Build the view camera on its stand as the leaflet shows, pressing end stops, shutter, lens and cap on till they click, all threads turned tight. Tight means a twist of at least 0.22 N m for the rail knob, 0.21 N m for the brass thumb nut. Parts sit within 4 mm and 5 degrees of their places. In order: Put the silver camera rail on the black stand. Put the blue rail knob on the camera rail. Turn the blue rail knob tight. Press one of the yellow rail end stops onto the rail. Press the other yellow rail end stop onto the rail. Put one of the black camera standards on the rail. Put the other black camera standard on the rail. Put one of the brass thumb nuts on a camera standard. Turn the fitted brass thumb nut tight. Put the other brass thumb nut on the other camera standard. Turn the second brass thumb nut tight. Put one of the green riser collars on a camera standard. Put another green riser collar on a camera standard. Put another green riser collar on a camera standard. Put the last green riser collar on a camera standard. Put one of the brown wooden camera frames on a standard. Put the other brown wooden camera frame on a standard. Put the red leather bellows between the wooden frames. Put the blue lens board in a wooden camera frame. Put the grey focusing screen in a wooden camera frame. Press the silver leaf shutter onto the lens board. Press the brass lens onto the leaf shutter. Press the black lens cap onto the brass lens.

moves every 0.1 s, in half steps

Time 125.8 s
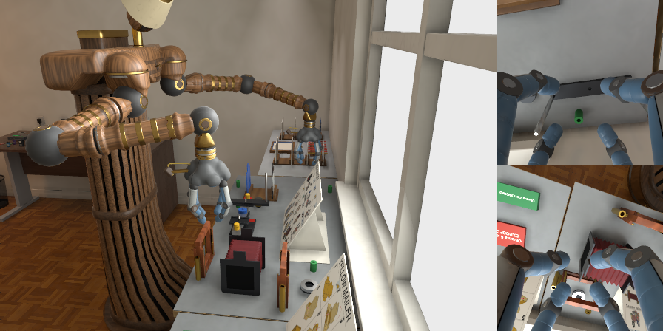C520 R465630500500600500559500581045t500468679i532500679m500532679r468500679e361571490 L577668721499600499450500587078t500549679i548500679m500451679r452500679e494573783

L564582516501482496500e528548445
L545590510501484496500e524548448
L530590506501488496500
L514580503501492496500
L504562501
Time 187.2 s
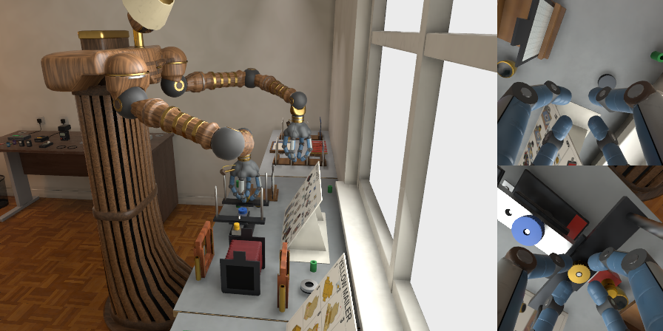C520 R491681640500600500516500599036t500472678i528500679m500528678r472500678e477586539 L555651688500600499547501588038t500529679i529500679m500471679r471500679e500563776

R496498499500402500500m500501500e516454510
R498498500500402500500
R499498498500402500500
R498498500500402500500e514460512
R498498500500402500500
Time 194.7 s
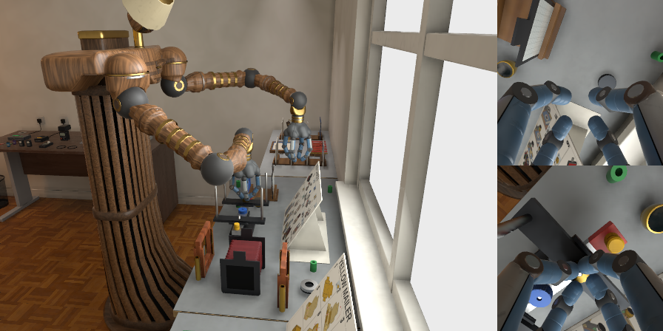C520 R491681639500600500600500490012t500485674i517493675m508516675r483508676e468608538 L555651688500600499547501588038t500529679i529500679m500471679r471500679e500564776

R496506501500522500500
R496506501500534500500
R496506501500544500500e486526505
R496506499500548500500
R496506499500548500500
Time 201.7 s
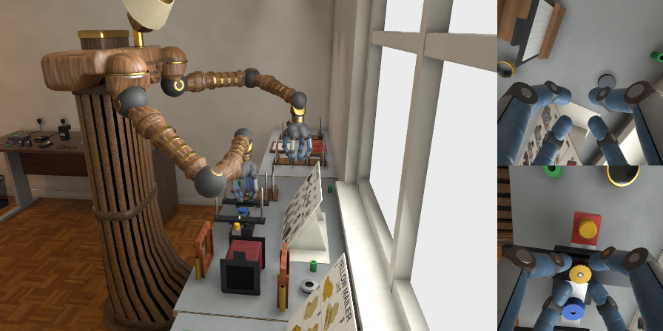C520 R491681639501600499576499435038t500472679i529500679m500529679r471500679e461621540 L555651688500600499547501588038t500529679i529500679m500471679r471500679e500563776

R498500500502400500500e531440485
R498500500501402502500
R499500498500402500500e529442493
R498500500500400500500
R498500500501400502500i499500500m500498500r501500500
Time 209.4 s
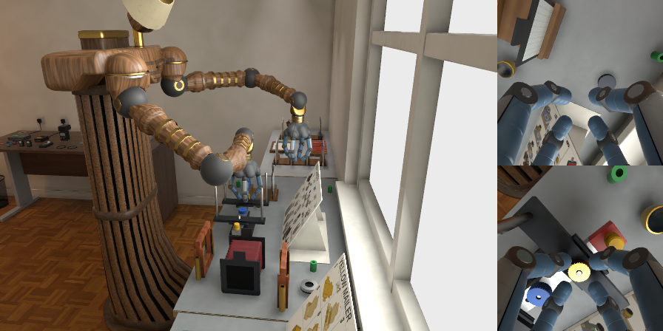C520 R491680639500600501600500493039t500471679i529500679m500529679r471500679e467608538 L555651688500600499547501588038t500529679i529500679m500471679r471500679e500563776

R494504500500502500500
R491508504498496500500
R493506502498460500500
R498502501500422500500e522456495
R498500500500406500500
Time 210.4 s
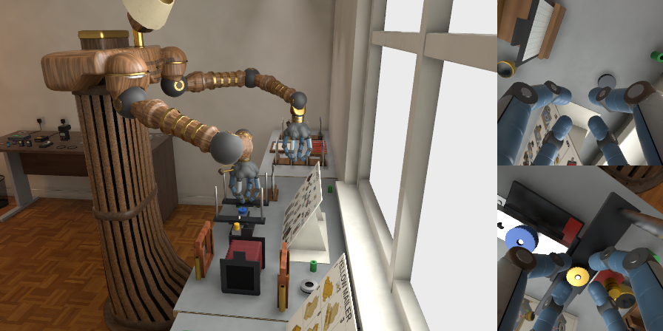C520 R490682640500600500530500595038t500471679i529500679m500529679r472499679e476590539 L555651688500600500547501588038t500529679i529500679m500471679r471500679e500563776

R498500500500402500500
R498500500500402500500e518454511
R499502498500404500500
R499502498500406500500t500503500i498499501m500498501r502501501e515456508
R496502499500418500500t500509500i493499501m500492501r507501501
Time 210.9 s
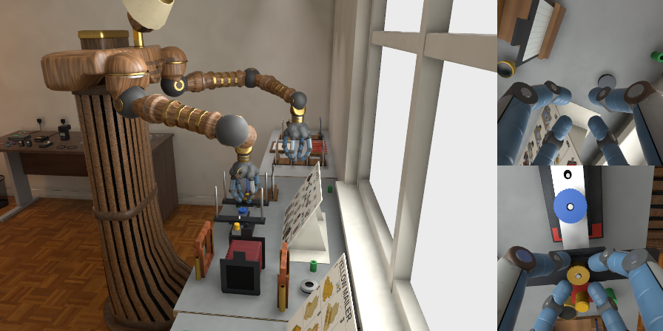C520 R490682639500600499443501582043t500468681i527501679m497531680r473499679e481577542 L555651688500600499547501588038t500529679i529500679m500471679r471500679e500563776

R498502500500438500500t500503499i489499501m501499500r511501501
R500502502502464500500t500510495i496500497m505490495r505501497
R499506506t500520489i487500490m508476487r516501489
Rt500529485i478500483m509464479r527501481
Rt500531484i478500485m510461478r529501481
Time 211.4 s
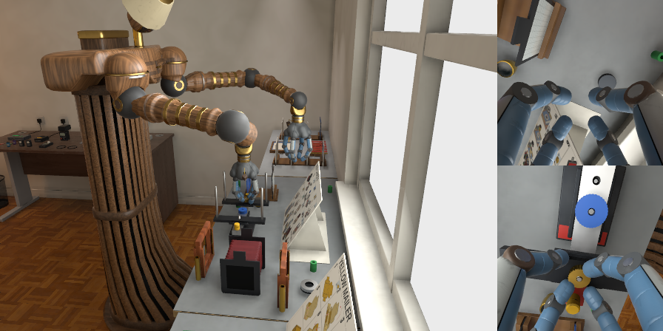C520 R491682638500600499429501570044t500466681i518501675m487530679r476500678e482574543 L555651688500600500547501588038t500529679i529500679m500471679r471500679e500563775

R496502509502496500500m512464479
R496502509504512501500t500529485
R496502509504530501500
R496500507504538501500e493520494
R496500507504542499500e493518494
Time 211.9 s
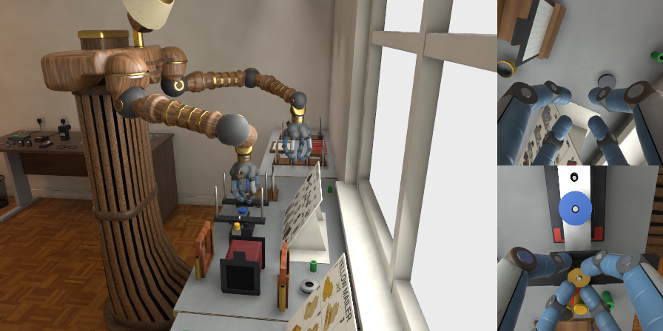C520 R491682639500600499449501586033t500472679i518496674m489525677r478502677e481576542 L555651688500600500547501588038t500529679i529500679m500471679r471500679e500563776

R499500506502544499500t500523487i479504486m511471482r527498483
R499500504502542500500i479507486m507471482
R497500503502544500500t500520489i479510487m504471482
R497498503502546499500t500518490i479512487m501471482r526495484
R498498501500546498500i479514487m500472482r525493484
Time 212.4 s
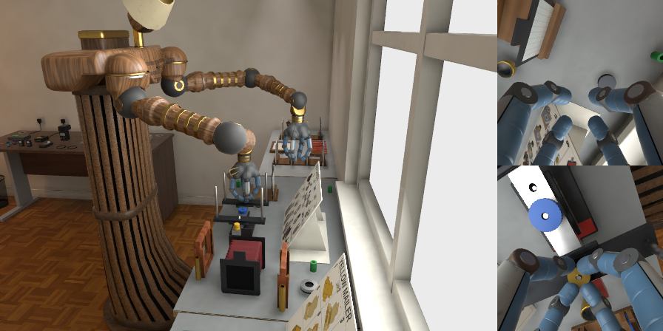C520 R491682639500600500488500599022t500478677i517492673m494519675r480506676e479583541 L555651688500600499547501588038t500529679i529500679m500471679r471500679e500563776

R498500501500546498500i480516487m499476484r526490483e493520496
R496498501500546498500t501515492i480517487m498478486r525488483
R498498501500546498500t501514492i481520487m496478485r526486482
R498498501502536500500t501513493i481522488m495477485r526484482
R498498500500488500500t501513493i482525488m493477485r525481483
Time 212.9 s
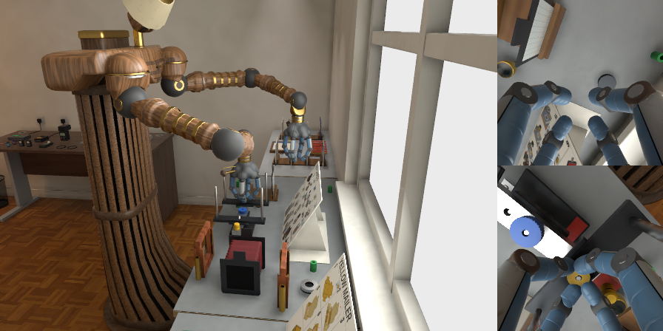C520 R491683639499600500520500598021t500479676i515489672m495519675r481509675e477588540 L555651688500600499547501588038t500529679i529500679m500471679r471500679e500563776

Rt501513493i482526488m492477485r523479485
Rt501513493r524479484
Rt501513493m495479486r525479483
R499500498t501513492r525478482
Rt502513492
R499500498500510498500t502513492m495481487
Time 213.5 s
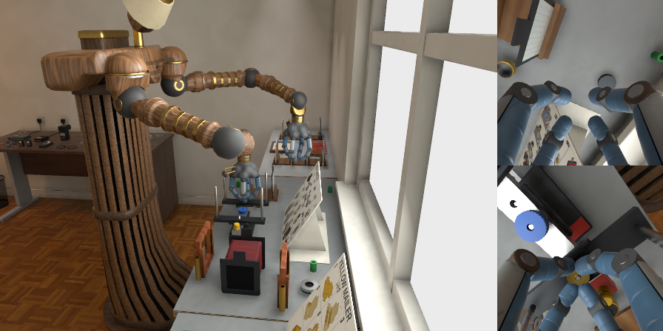C520 R490682640500600499511501599020t500478676i515490672m491518674r479507676e478586540 L555651688500600499547501588038t500529679i529500679m500471679r471500679e500563776

R499500498500514498500t502513493m494481487
Rt502513493i482525487
Rt502513493
Rt502513493
Rt502513493
Rt502512493
Rt502512493
Rt501508496i488514493m497488493r518489490
Rt500501499i498503499m499498499r503498499
Rt500499500i501500500m500501500r499500500
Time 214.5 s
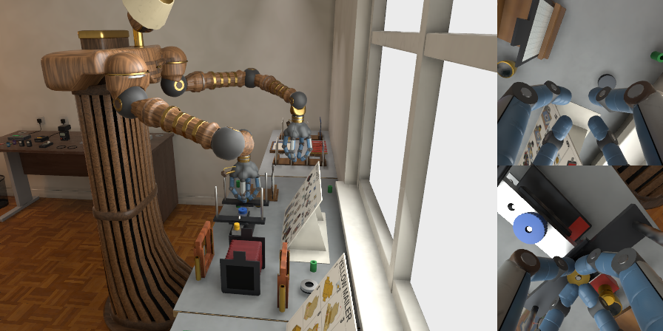C520 R490682639500600499515501599021t500478677i515490673m491519675r479508676e477587540 L555651688500600499547501588038t500529679i529500679m500471679r471500679e500563776

Rt500499500i502500500m499501500r498499500
Rt500499500m499501500
hold
Ri501501501
R498498500t500496500i505502501m500503499r497499500
R498494500t500493501i512505504m504508501r492495501
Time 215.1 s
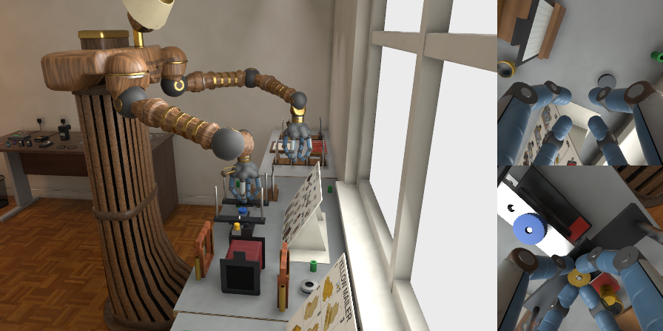C520 R491682639500600499516501599027t500476677i518489673m490522675r476507676e477587540 L555651688500600499547501588038t500529679i529500679m500471679r471500679e500563776

R498492500i516506506m508510503r491494502
R496492499t500495501i511508505r494495502
R496490499t500497501m505505503e502488499
R498486500i501504501
R498486500r499499501
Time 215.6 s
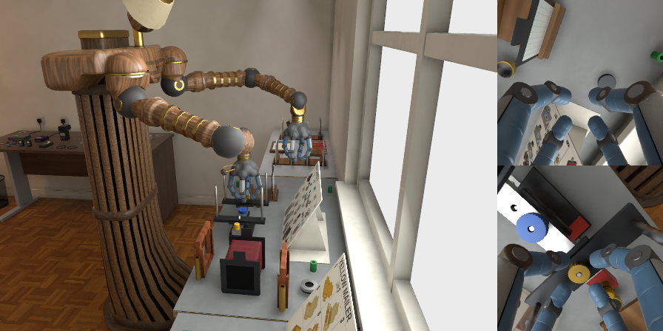C520 R490680639500600499517501599045t500468679i532499679m499532679r468501678e478585539 L555651688500600499547501588038t500529679i529500679m500471679r471500679e500563776

Ri501501500m501501500
R499496498
hold
hold
R498472500t500503500i496500500m500497500r504500499
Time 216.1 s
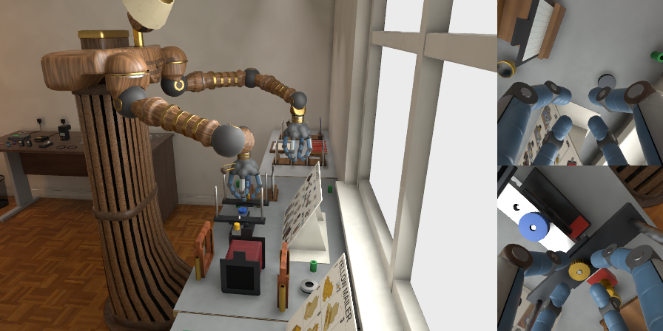C520 R490678639500600499517501599046t500468679i533500679m500533679r467500679e478584539 L555651688500600499547501588038t500529679i529500679m500471679r471500679e500563776

R498446500t500505498i493500497m500493497r509500496
R496436499t500502500i499500500m500499500r503500500
R495440495500498500500t500504499i495500498m500495498r506500498
R497448481502498500500t500510495i485500493m500485493r514500493e489466472
R498456460504500501500t500501500i499500500m500499500r501500500e473470454
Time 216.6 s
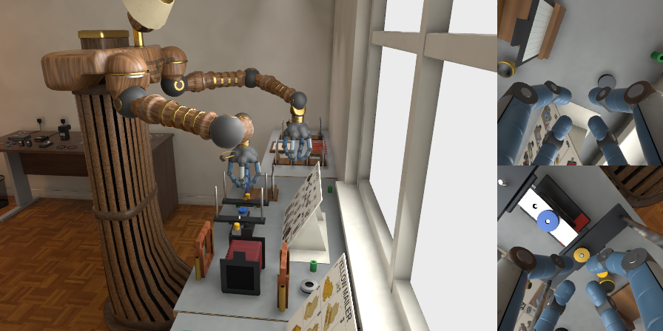C520 R490663637501600500516499599025t500477675i521500674m500521674r480500674e477576536 L555651688500600499547501588038t500529679i529500679m500471679r471500679e500563776

R502452436506502501500t500496502i505500503m500504503r494500503e454470437
R504444420506500501500m500509505e439464422
R511442410504500501500e430462418
R518448406504500501500e428466428
R524454405504500501500e425470431
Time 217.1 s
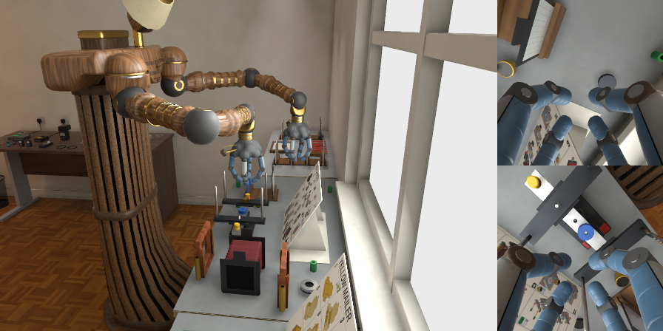C520 R494648614500600505516495599039t500471679i529500679m500529679r471500679e460566515 L555651688500600499547501588038t500529679i529500679m500471679r471500679e500563776

R531458405503500503500e429476440
R535464404503502503500e434484452
R539470405504502501500e439490457
R543478404504500501500e447494466
R547482405504500501500
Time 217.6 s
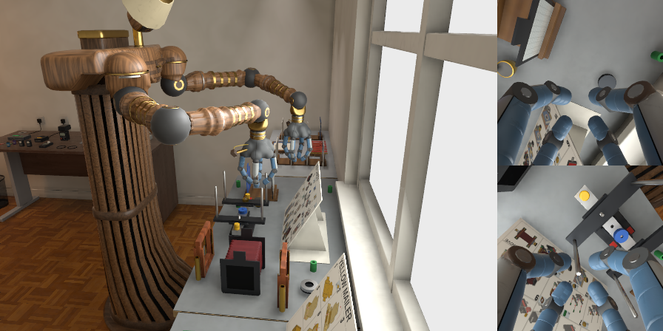C520 R505640587498599510516490598039t500471679i529500679m500529679r471500679e440562501 L555651688500600500547501588038t500529679i529500679m500471679r471500679e500563776

R553484408
R554490409502500500500e480502489
R556496409502500500500e487502493
R560500412502500499500e497506497
R561504415502502499500e507514504
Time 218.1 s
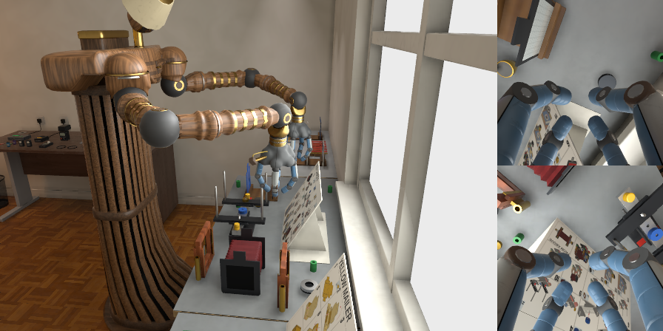C520 R521639562498599514517487598039t500471679i529500679m500529679r471500679e434562498 L555651688500600500547501588038t500529679i529500679m500471679r471500679e500563776

R563510417502502499500e516518508
R566516420502500499500e524516512
R568522420502500499500e536520520
R569526425e542524523
R568532429500502500500e548522529
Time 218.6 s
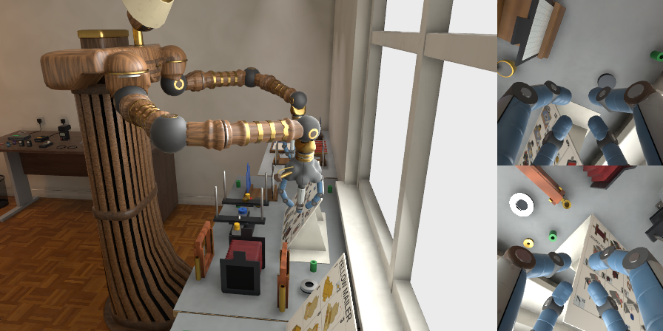C520 R540645540497598518517483597039t500471679i529500679m500529679r471500679e440567501 L555651688500600500547500588038t500529679i529500679m500471679r471500679e500563775

R568540435502502500500e557530537
R564542442e558526540
R544552464500500498500e547530535
R526554486
R512560503
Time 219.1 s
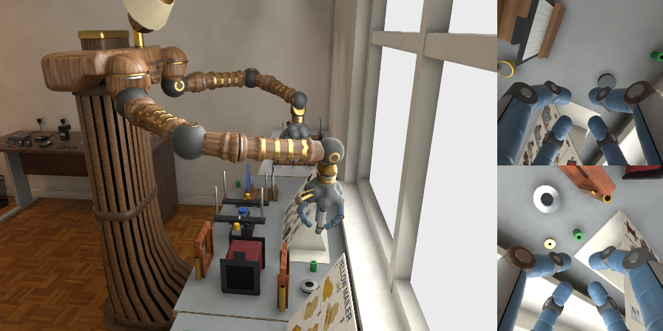C520 R553658529496598521517480596039t500471679i529500679m500529679r471500679e451575509 L555651688500600500547500588038t500529679i529500679m500471679r471500679e500563776

R500568515
R495570519e510540517
R495570519e510536517
R496570517e512538519
R496568517e513538520
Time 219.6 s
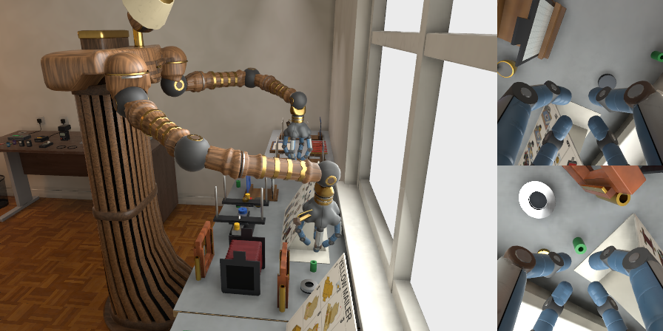C520 R553678533496598520517481597039t500471679i529500679m500529679r471500679e452585512 L555651688500600500547501588038t500529679i529500679m500471679r471500679e500563776

R498562516
R497554514
R496530509
R497508503
hold
hold
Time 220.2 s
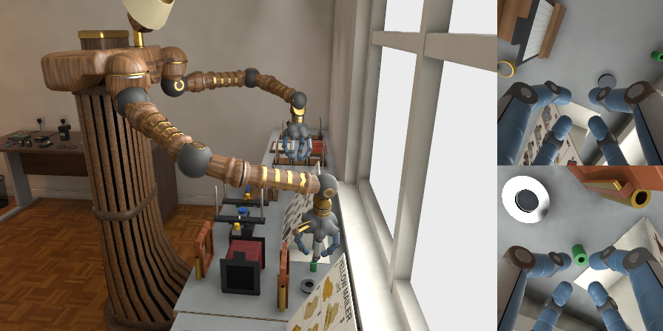C520 R553688535497598520517481597039t500471679i529500679m500529679r471500679e453592515 L555651688500600500547501588038t500529679i529500679m500471679r471500679e500563776

hold
hold
R497496503
R497496505
hold
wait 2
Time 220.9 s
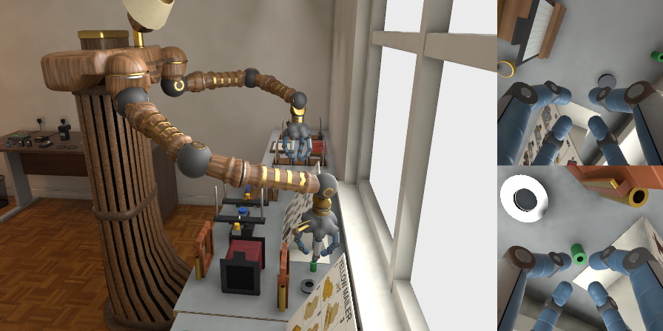C520 R552688535497598520517481597039t500471679i529500679m500529679r471500679e453592515 L555651688500600500547501588038t500529679i529500679m500471679r471500679e500563776

R499520506
R498542510
R497546512
R498536510e512518519
R496532507e512514518
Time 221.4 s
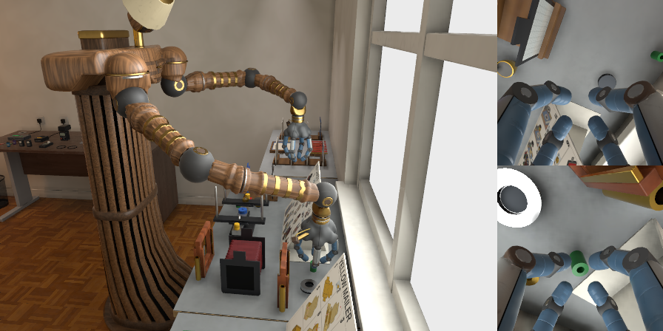C520 R552697537496598520517481597039t500471679i529500679m500529679r471500679e454597518 L555651688500600500547501588038t500529679i529500679m500471679r471500679e500563776

R496526507
R497514505
hold
hold
Rt500503500i498500500m500498500r502500500
Rt500508500i492500500m500492500r508500500
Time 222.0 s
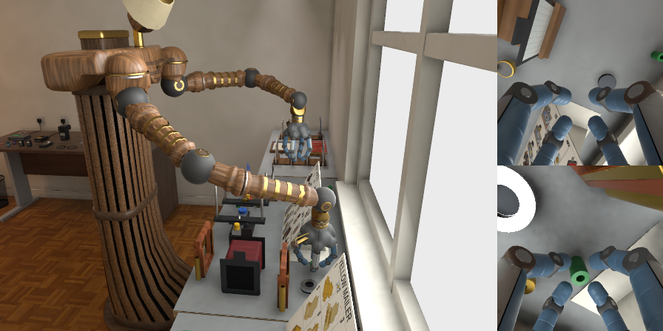C520 R552701538497598520517481597038t500471679i529500679m500529679r471500679e455598519 L555651688500600500547501588038t500529679i529500679m500471679r471500679e500563776

Rt500512500i488500500m500488500r512500500
Rt500512500i488500500m500488500r512500500
Rt500502500i497500499m500497499r503500499
Rt500504496i493500495m500491494r507500495
R498500501t500509493i486500491m500485490r514499491
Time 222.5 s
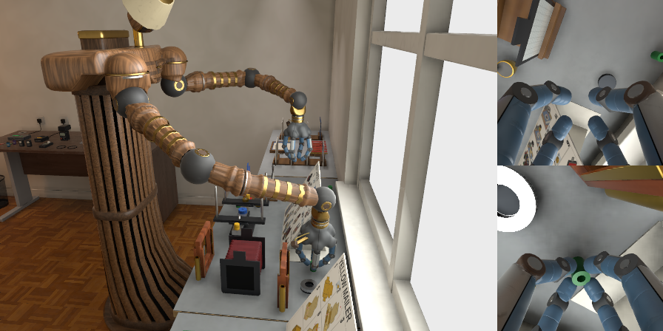C520 R552701538497598520517481597021t500480679i520499679m500521679r480500679e455598519 L555651688500600500547501588038t500529679i529500679m500471679r471500679e500563776

Rt500511493i484501490m500483490r516500490
Rm500485492
Ri485502492r514500492
Rr514499492
hold
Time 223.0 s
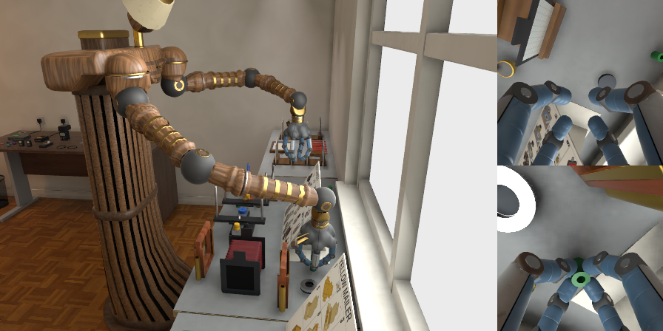C520 R552701538497598520517481597018t500481678i519499678m501519678r481501677e455598519 L555651688500600500547501588038t500529679i529500679m500471679r471500679e500563776

hold
R498476500500498498500
R497456497499494498500
R496456491496488499500
R496470484496480501500
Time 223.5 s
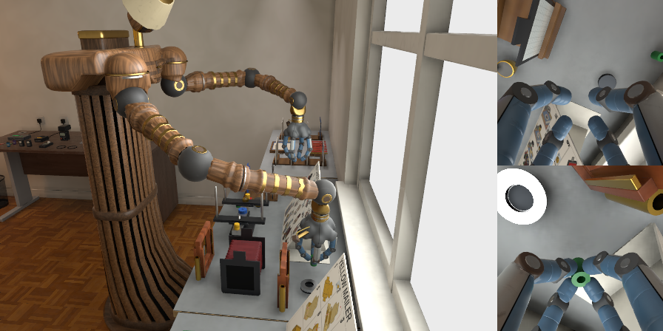C520 R552694536497598518510483598018t500481678i519499678m501519678r481501677e453595516 L555651688500600500547501588038t500529679i529500679m500471679r471500679e500563776

R496486476496472501500i485503492m498486492r514498493
R497498472496468499500e521490514
R496512474496470499500
R497524479494476500500
R497536489496484501500
